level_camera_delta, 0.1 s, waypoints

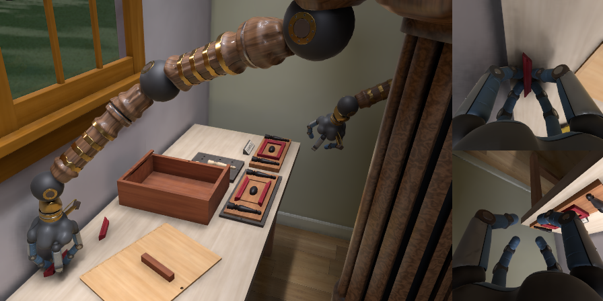R 464 723 1516, -13 82 56, -81 -41 41, 60, tips 0 -40 179, 40 0 179, 0 40 179, -39 0 179. L -476 844 835, -9 100 3, 88 6 48, 27, tips 0 24 179, 24 -1 178, 1 -23 179, -23 1 179. Base. Camera 867, 2 46 89, 100 -5 0

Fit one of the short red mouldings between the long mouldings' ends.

R501500500500500500499t500500500i501501500m500500500r499500501 L533457489500500500485t500498499i497502499m498504498r505498498 B500500500
